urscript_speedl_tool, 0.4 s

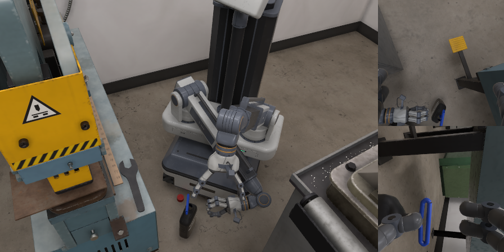R 119 1224 656, -98 18 -11, -18 -98 -3, 40, tips 0 -29 130, 12 28 131, -12 28 130. L 120 847 508, -7 91 -41, -99 -10 -6, 126, tips 0 75 145, 12 -74 147, -12 -74 147. Camera 1519, 2 73 68, 100 -3 0

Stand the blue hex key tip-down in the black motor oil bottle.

halt
